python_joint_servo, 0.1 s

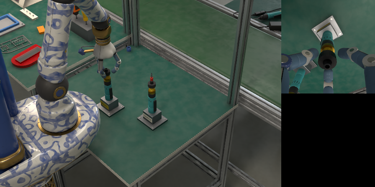R joints 0 13 26 132 -10 36 0, 360 130 956, 1 0 -100, 84 54 1, 39, tips 0 -27 146, 24 14 147, -24 14 146. Torso joints 564. Base. Camera -393 -1131 2097, 45 61 -66, 79 -61 -3
arm.servo_j([0.002, 0.220, 0.449, 2.308, -0.169, 0.629, 0.005])
arm.gripper.move(0.039)
arm.move_thumb(0.000, -0.027, 0.146)
arm.move_index(0.024, 0.014, 0.147)
arm.move_middle(-0.024, 0.014, 0.146)
torso.move(0.564)
base.move(0.000, 0.000, 0.000)

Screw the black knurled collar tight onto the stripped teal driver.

arm.servo_j([0.087, 0.233, 0.537, 2.305, -0.198, 0.632, -0.460])
arm.move_thumb(0.000, -0.028, 0.146)
